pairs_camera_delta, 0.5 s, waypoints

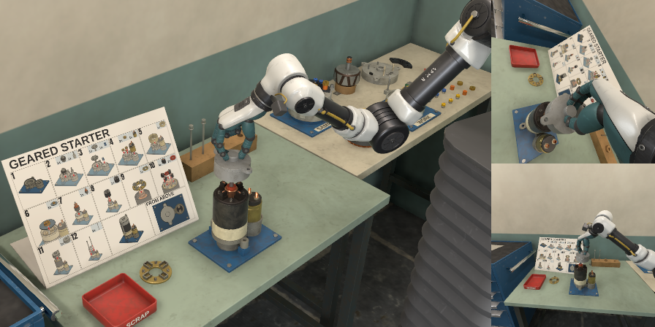R -26 -23 1557, -5 83 56, -100 -3 -4, 18, tips 15 31 125, 24 64 125, 6 64 125, -10 43 56, -22 42 51. Base. Camera 1107, 5 -83 -56

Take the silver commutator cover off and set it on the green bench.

position x=+1 y=-44 z=+80 rotation rx=+0.1 ry=-3.3 rz=-2.3 grip=-15 thumb thumb_x=+2 thumb_y=+15 thumb_z=-5 index index_x=-1 index_y=-8 index_z=-2 middle middle_x=+0 middle_y=-6 middle_z=-2 ring ring_x=+0 ring_y=+1 ring_z=+0 little little_x=+1 little_y=-1 little_z=+0 | base forward=+0 left=+0 turn_left=+0.0
